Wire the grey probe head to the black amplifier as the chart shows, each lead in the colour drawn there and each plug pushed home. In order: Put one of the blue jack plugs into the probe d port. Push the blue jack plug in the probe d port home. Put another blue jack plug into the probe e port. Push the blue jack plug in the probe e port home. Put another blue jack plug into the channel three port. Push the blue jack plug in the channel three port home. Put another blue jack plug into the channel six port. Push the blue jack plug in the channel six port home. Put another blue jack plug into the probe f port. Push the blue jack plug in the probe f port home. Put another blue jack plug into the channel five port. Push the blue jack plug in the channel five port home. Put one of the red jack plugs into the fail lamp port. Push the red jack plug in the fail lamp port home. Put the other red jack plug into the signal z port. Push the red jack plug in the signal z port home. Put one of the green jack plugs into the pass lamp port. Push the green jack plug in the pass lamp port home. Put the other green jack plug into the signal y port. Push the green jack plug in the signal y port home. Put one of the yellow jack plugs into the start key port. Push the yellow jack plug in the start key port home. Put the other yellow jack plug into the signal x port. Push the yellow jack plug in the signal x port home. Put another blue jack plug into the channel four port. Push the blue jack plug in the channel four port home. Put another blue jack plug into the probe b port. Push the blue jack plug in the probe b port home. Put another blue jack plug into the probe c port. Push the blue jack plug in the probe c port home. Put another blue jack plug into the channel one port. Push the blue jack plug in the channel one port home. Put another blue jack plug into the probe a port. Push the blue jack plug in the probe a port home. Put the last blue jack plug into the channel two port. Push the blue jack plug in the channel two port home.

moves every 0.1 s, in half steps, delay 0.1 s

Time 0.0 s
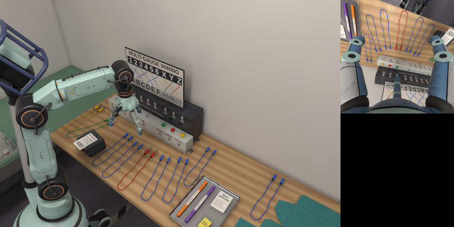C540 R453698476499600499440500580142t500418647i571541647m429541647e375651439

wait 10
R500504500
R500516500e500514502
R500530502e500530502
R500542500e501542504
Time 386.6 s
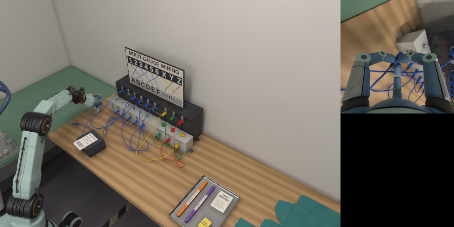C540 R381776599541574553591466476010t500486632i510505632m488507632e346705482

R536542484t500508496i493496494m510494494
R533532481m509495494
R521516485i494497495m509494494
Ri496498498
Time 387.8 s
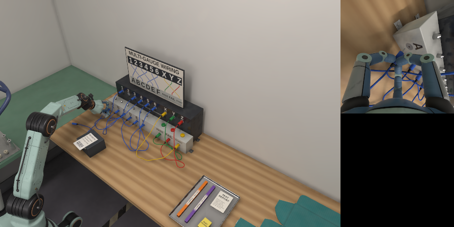C540 R391783597542574552591466476006t500487633i505503628m489509633e349707484

R513502505m507493494
R509502506m507493495
R508500509i500500501
R506500509t500506496
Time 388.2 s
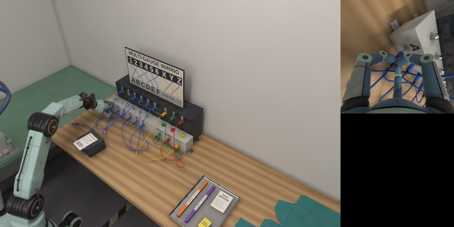C540 R393784599542574552591466476006t500487634i505503628m489509634e350709485

R506500507i500500501m506494495
R503500505i501500502
R503500504502500500500
R503500504505504497500
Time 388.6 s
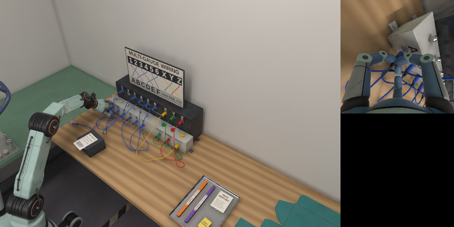C540 R394783600542574553591466476006t500487634i505503628m489509634e350709486

R503500505511508494500i500500501
R502500508516512488500
R500500508519512486500
R500500508518510488500
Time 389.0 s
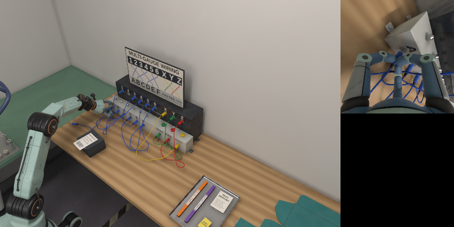C540 R394783601551565557586463465006t500487634i505503628m489509634e349709486

R500500508514508491500
hold
hold
hold
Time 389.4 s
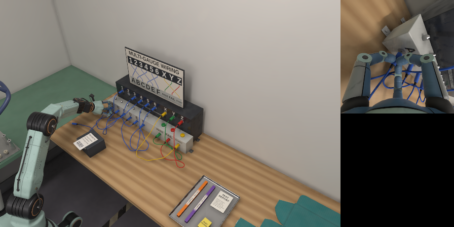C540 R394783601555559559583462460006t500487634i505503628m489509634e348709486

hold
R502500500
R500500500
R500500500t500504497i502501502m504495496
Rt500499498i507504503m499497498
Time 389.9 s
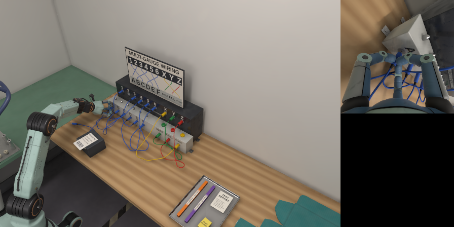C540 R394783601555559559583462460006t500487634i505503628m489509634e348709486

Rt500496499i509505504m496499499
Rt500495499i508505503m495500499
hold
Rm497500500
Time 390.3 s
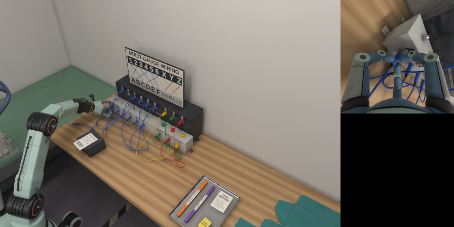C540 R394783601555559559583462460017t500483632i514508632m486509632e348709486

Rm499500500
R500500498
R496500493498494500500t500501500m501500500
R491500488496488501500
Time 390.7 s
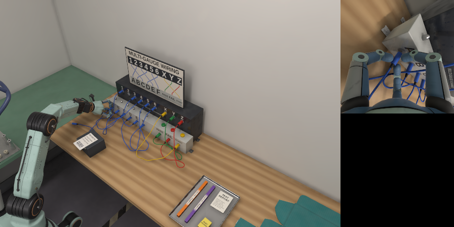C540 R394783601554559559584462461020t500482632i515509633m484509632e348708485

R490504484494486501500
R491510486494488499500
R494506491498492500500
hold
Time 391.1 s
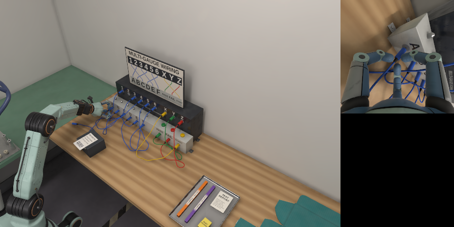C540 R392784598549561562587461470019t500483632i515509633m485509632e349706482

hold
Rt500505500i496497500m504498500
hold
Ri496497500m504498500
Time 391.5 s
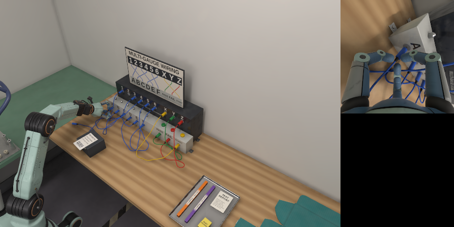C540 R392784598549561562587461470012t500486632i513507633m488507632e349706482

Rt500504500i495497499m504497500
Rt500504500i500500499m504497500
Rt500504500m504498500
Rt500500499i499500500m501500500
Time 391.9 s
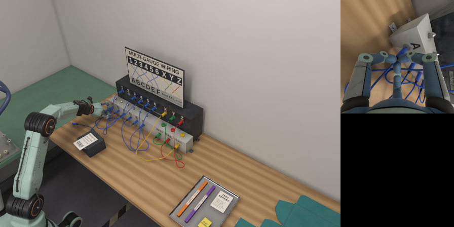C540 R392784598549561562587461470006t500490633i511506632m491505633e349706482

Rt500503497i494497497m505497496
hold
Ri495497497
Rt500504498
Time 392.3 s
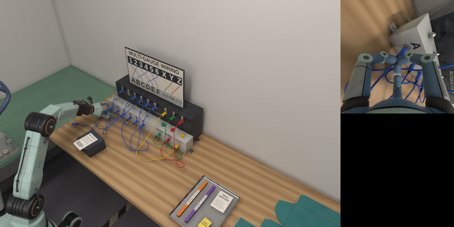C540 R392784598549561562587461470002t500490632i506504630m492505632e349706482

R500496502i497498499m506496496
R501494504
R503494505t500505497i497498498
R508498507t500506496i495497496m508495494
R510500510t500507496m509494493
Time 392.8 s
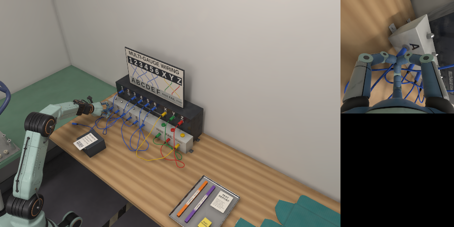C540 R392783598549562562587461470001t500490632i505503630m492505632e349706482

R511500512i494497496m510494493
R511500512t500508495i494496495m511494492
R511500514500500498500i493496495
R513502516t500509494m513493491
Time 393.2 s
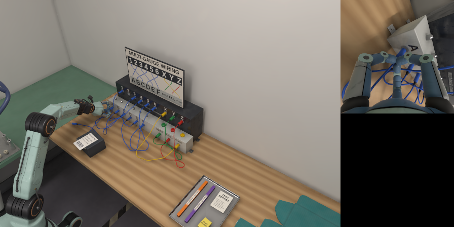C540 R392783599549562562587461470001t500490632i505503629m491504632e349707483

R513502514i492496494m513493490
R510502510t500510493m514493489
R510502510
hold
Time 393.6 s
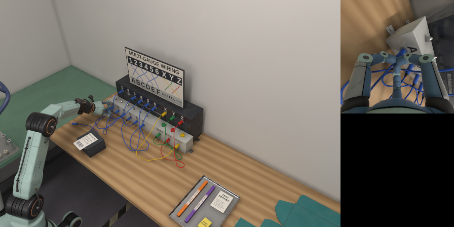C540 R393783600549562562587460470001t500490632i504502629m491504632e349707484

hold
R505500503
R500500500m514493490
R500500498t500507496i496498497m510495493
Rt500500499i503502501m502500498
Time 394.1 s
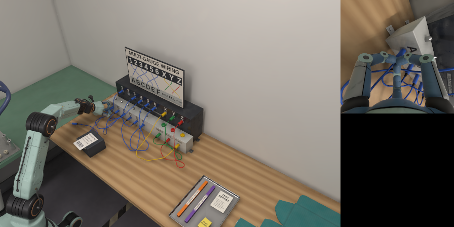C540 R393783600549562562587460470001t500490632i505503629m491505632e349707483

R502500500t500495500i508505503m496503500
Rt500494500i509505503m495503500
Rt500494501m494503501
Rt500497501m497502501
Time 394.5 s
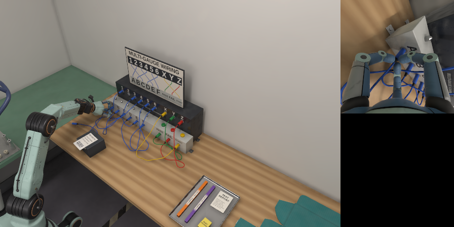C540 R393783600549561562587460470014t500484632i513507632m487508632e349707483

Rt500500501m499500501
Rt500498500i502501500m498501500
R495494495i502501500
R489486486
R479474478
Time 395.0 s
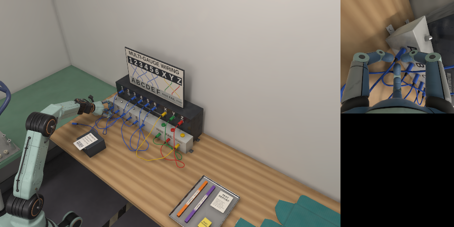C540 R392782599549561562587460470020t500482633i515509632m484509632e348705482

R470462476498498500500
R459444480498490502500
R452438485496482503500
R461452488495476503500
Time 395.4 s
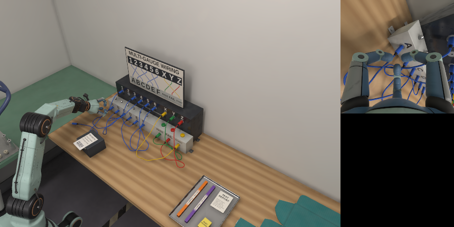C540 R385772594546562564588461475021t500481633i516509632m484509632e346699473

R475476487495472503500
R485488487495470503500
R485490487495468503500
R485492487495468503500
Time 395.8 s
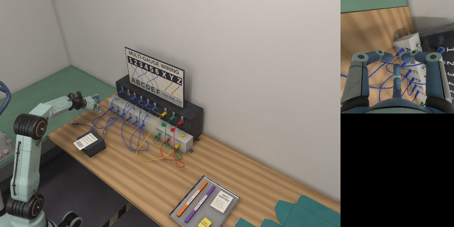C540 R379767592530566569592462496021t500481633i516509632m484509632e346696467

R485498487494468501500
R485500489494470501500
R483500489494468501500
R483498489494468501500
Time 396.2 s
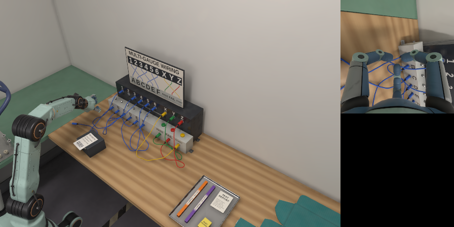C540 R375766589513569571591463518021t500481633i516509632m484509632e347694464

R483498489494468501500
R483500489494468499500
R483500487494466499500
R476498485492454500500
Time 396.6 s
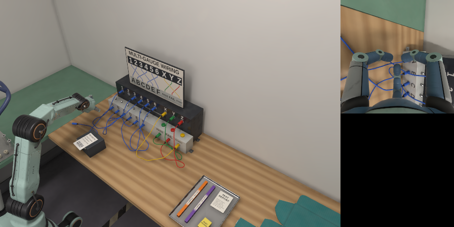C540 R371766586497572569584465541021t500481633i516509632m484509632e348695463

R470498482489442498500
R469500480489438496500
R467502478489438494500
R467502478489438494500
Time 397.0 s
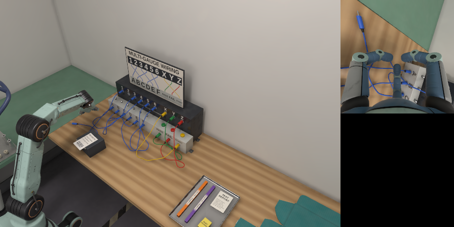C540 R364766582471577557559467574021t500481633i516509632m484509632e351697468

R467502478488436492500
R467506480490436492500
R464512483492438491500
R463528487492438489500
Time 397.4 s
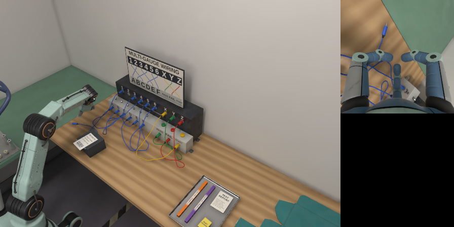C540 R356767577454582534518471594021t500481633i516509632m484509632e354703476

R463544491494442489500
R471552498494456493500
R482546502497472495500
R490528502
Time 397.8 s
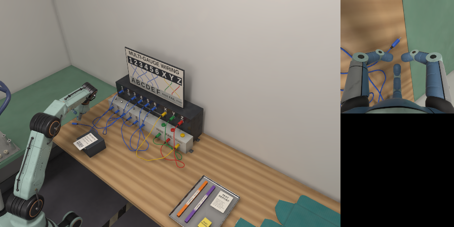C540 R349776575451586513480475595021t500481633i516509632m484509632e354710485

R496510501500496500500
hold
hold
R484518503500498500500
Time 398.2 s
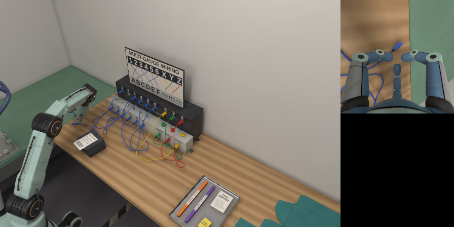C540 R349778575451586511476475594021t500481633i516509632m484509632e354710486

R467536507500494500500
R461542508500494500500
R469540507500496500500
R480538504500496500500
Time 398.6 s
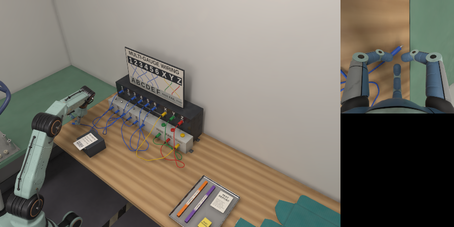C540 R342785576451586509473475593021t500481633i516509632m484509632e352712488

R493534504
R498526500
R500518500t500506500i496498500m504498500
R502510500
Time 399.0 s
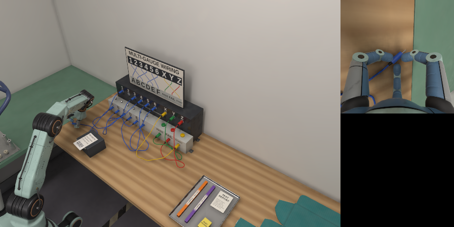C540 R340792576450586508471475593021t500481633i516509632m484509632e352714490

R502506500t500505500i496498500m504498500
R500504500t500500499i499500500m501500500
R500506500t500502498i496498498m504498497
Ri496497497m504497496
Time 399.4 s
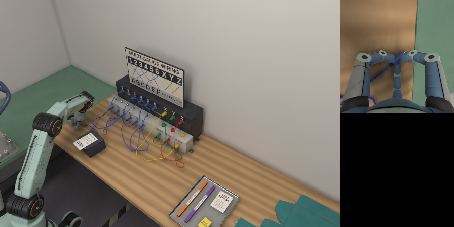C540 R340793576450586508471475592014t500486633i513508632m487508633e352714490

R500508500m504497497
Ri496498499
Rt500503498i497499500m503497498
hold
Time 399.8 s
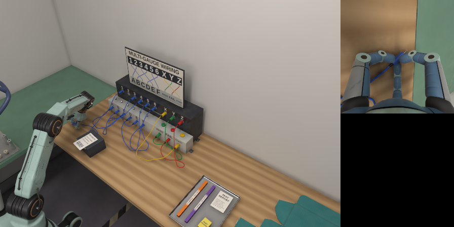C540 R340793576450586508471475592012t500486632i512507630m488508632e352714490

Ri499499501
R500504500
R500490500m502496498
R500476500500502498500
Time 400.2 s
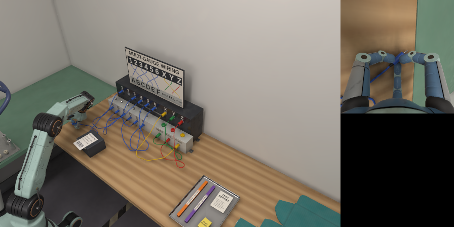C540 R340793576450586508471475592012t500486632i511507630m488508632e352713490

R500466500500506498500m503495497
R500462500499512496500t500504497i498499499m504495496
R500458498498526492500t500505497i497499499m506494496
R498450498496540489500t500506497i497498499
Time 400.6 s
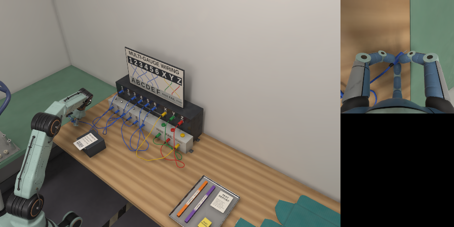C540 R341786577453588511478476595011t500486632i510506631m488508632e350709485

R497438496496548493500t500506496i497498499m507493495
R499426496500548498500t500507495m507493494
R499408496500540502500t500508495i498499499m508492493
R500398498502528502500t500508494i497499499m509491492
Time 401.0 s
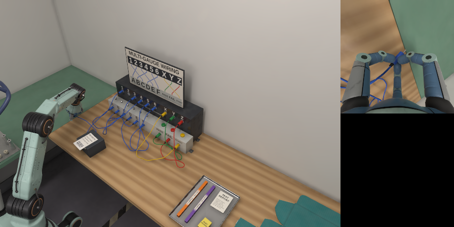C540 R341771576463590524510478597009t500486632i508505630m488507632e347701475

R511398502503524504500t500509494
R525398503503530504500t500508494i499499500m508491492
R551420508503540505500
R577442515505550505500t500507495i500500502m507491493
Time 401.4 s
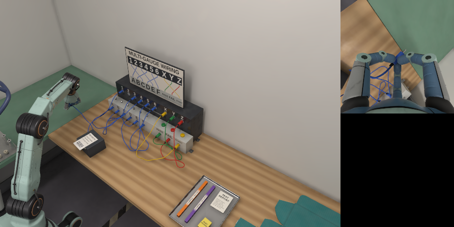C540 R344749577468589534532477592009t500487633i508505630m488508632e347698470

R593468517507554505500t500508494i500500501m508490492
R602486518509556504500t500509493i499499500m509489491
R604496519509558502500t500510492i497498499m510488489
R606500521508558500500
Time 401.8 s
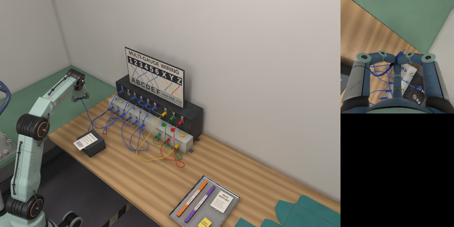C540 R365743581481585548566475570009t500486633i508505630m488508632e350697468

R605502521508556500500
R603502522510556500500i498498500
R603502522510556498500
R605500521509556496500
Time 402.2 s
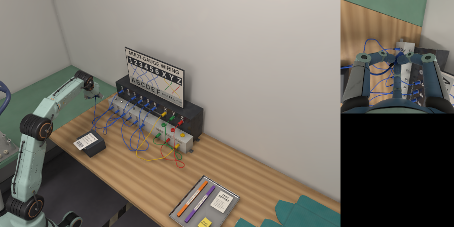C540 R388743586503582557589472535009t500486633i508505630m488507632e353700471

R603502522507556496500
R601506524507556496500i499499500m511487488
R590528528507550494500
R574550530507544494500
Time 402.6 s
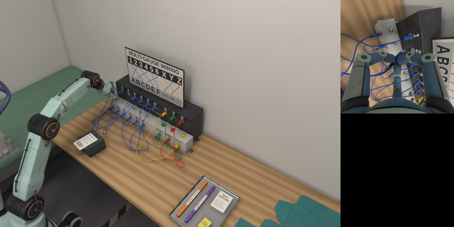C540 R411744591528579555595470495009t500486633i508504630m488507632e357707479

R546560525505530495500i500500501m510487488
R522556518501516496500
R506532509502506498500
R501512504t500508493i502501502m507491492
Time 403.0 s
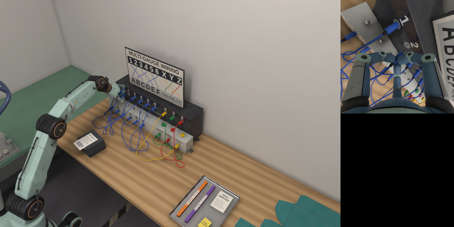C540 R420755595540577550592468477009t500486633i508505630m488507632e359712484

hold
Rt500509493m508490491
Rm508490492
hold
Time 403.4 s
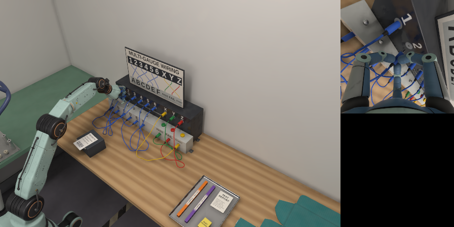C540 R420755595540576551592468476010t500486632i509505631m488507632e359711484

hold
R500500502
R506500507
R511502512
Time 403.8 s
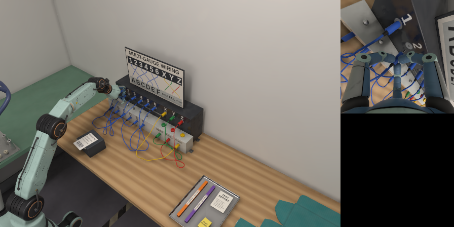C540 R420755596540576551592468476010t500486632i510506631m488507632e359712485

R511502512i500499501m509490491
R508500511
R506498509
R506500507
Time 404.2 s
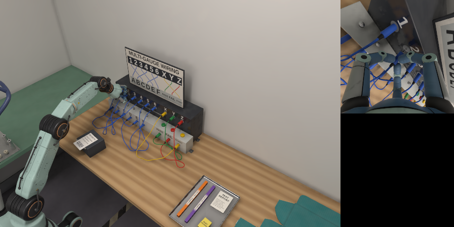C540 R423755598540576551592468476010t500486632i510505632m488507632e361716488

R505500505
hold
R503502504505502495500
R503502504512502489500t500510492i499499500m510489490
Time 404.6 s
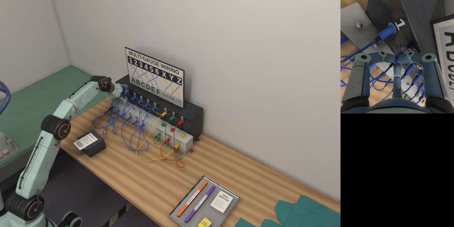C540 R423756599541576551591467476010t500486632i510505632m488507632e361716488

R503500504519502486500t499511492i497498499m511488489
R503500504521504483500t499512491i496498498m512487488
R503502504519504486500t499511492
R501502504514502489500t499510493i499500500m510489490
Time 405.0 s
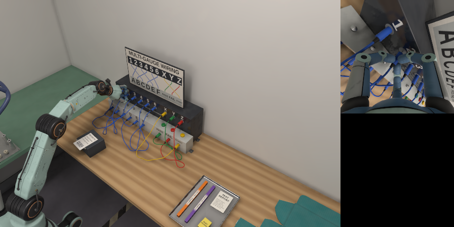C540 R424755600549564559587462469009t500486632i509505632m487507632e358709482

R500498502509500494500t499509494i501500501m509490492
R500498502504500497500t499510493m510489490
Ri492495492m511490491
R502500502i491495491m511490490
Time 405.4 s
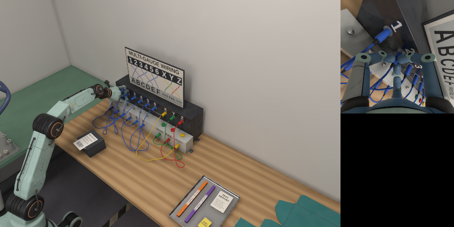C540 R424755600552559562585460466009t500486632i509504632m487507632e357708481

Ri495498495m511489490
Rt499511492i498499499
hold
R502500500t499511492i499500501m512489489
R500500500m512490489
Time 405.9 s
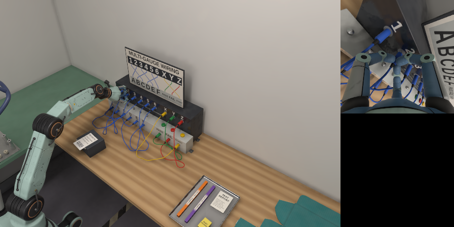C540 R424755600552559562585460466007t500486632i506503628m487507632e357708481

R500498498t500505496i500500501m506494495
Rt500499500i500500499m500499500
Rt500497500i502501500m498501500
R500500500t500497500i503502500m497502500
hold
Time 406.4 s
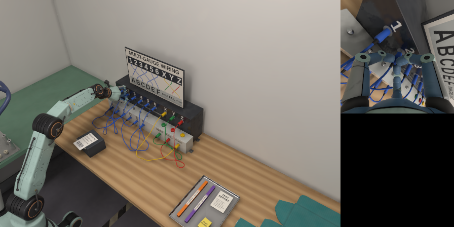C540 R424755600552558562585460466010t500484633i506503627m486507633e357708481

Ri503502501
Ri505503503
Ri505503503
R497502496498500500500i505503503
